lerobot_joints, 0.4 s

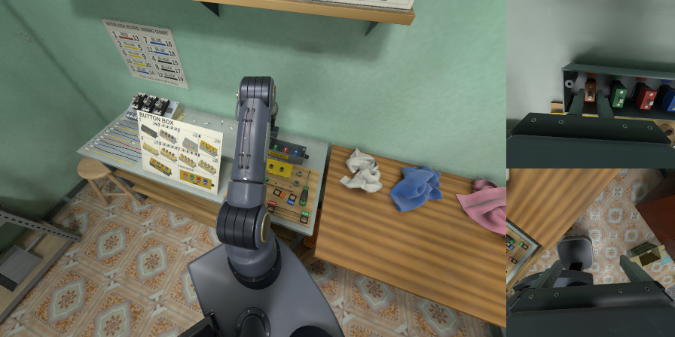R joints 3 2 15 97 -20 86 14, 375 -240 1176, 0 0 -100, 0 -100 0, 110. L joints 43 47 -11 71 -7 47 -6, 401 604 827, 0 0 -100, 64 -77 0, 22. Torso joints 554. Base. Head 60 55. Camera 9 63 1557, 29 49 -82, 86 -50 0
{"right_j1.pos": 2.8, "right_j2.pos": 2.1, "right_j3.pos": 14.8, "right_j4.pos": 96.8, "right_j5.pos": -20.2, "right_j6.pos": 85.8, "right_j7.pos": 14.5, "right_grip.pos": 100, "left_j1.pos": 43.3, "left_j2.pos": 47.0, "left_j3.pos": -10.6, "left_j4.pos": 71.2, "left_j5.pos": -7.2, "left_j6.pos": 47.0, "left_j7.pos": -5.5, "left_grip.pos": 20, "t1.pos": 554.4, "forward.pos": 0.0, "left.pos": 0.0, "turn_left.pos": 0.0, "pan.pos": 59.7, "tilt.pos": 55.2}

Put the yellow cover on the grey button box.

{"right_j1.pos": 2.8, "right_j2.pos": 2.0, "right_j3.pos": 14.8, "right_j4.pos": 96.9, "right_j5.pos": -20.2, "right_j6.pos": 85.8, "right_j7.pos": 14.4, "right_grip.pos": 100, "left_j1.pos": 41.3, "left_j2.pos": 39.9, "left_j3.pos": -11.1, "left_j4.pos": 73.4, "left_j5.pos": -7.6, "left_j6.pos": 52.1, "left_j7.pos": -5.2, "left_grip.pos": 20, "t1.pos": 554.4, "forward.pos": -0.1, "left.pos": 0.0, "turn_left.pos": 0.0, "pan.pos": 59.7, "tilt.pos": 55.2}
